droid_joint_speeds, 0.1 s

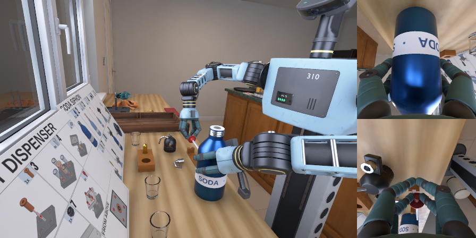R joints 104 89 -121 127 -89 66 43, 360 -290 921, 4 26 -97, -99 14 0, 0, tips 19 -7 131, 19 5 131, -19 12 131, -19 -11 132. L joints 84 46 -104 103 -44 37 19, 440 -2 970, -7 -82 -57, 100 -8 1, 86, tips 18 50 132, 19 -52 132, -19 -53 132, -19 52 132. Torso joints 727. Base. Camera 758 378 1253, -43 -85 -31, -90 43 7

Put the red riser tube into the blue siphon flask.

[0.31, -0.32, 0.51, 0.13, 0.71, 0.77, -0.89, 1.00, 0.000, 0.000, 0.000, 0.000, 0.000, 0.000, 0.000, 0.000, 0.000, 0.000, 0.000, 0.000, 0.00, 0.00, 0.00, 0.00, 0.00, 0.00, 0.00, 0.37, 0.000, 0.000, 0.000, 0.000, 0.000, 0.000, 0.000, 0.000, 0.000, 0.000, 0.000, 0.000, 0.000, 0.000, 0.000, 0.00]
